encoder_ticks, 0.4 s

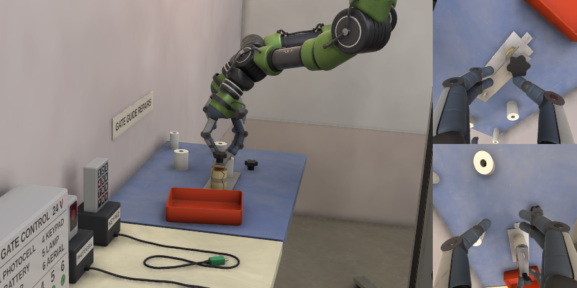R joints -9 -3 81 -13 -40 -160, 494 -173 115, 0 0 -100, -100 7 0, 48, tips 0 -33 146, 12 32 147, -12 32 146. L joints -35 5 70 -41 -66 -95, 461 31 105, 0 -1 -100, 82 58 0, 31, tips 0 22 143, 12 -27 146, -12 -27 146. Torso joints 839. Base. Camera 159 1813 633, 17 -95 -27, -98 -19 4
1946,2014,2975,1899,1594,227,48,0,-33,146,12,32,147,-12,32,146,1646,2106,2850,1579,1296,967,31,0,22,143,12,-27,146,-12,-27,146,839,0,0,2048

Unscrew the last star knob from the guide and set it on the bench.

1946,2012,2977,1900,1594,227,48,0,-33,146,12,32,147,-12,32,146,1662,2043,2922,1581,1294,947,41,0,30,145,12,-27,146,-12,-26,146,839,0,0,2049
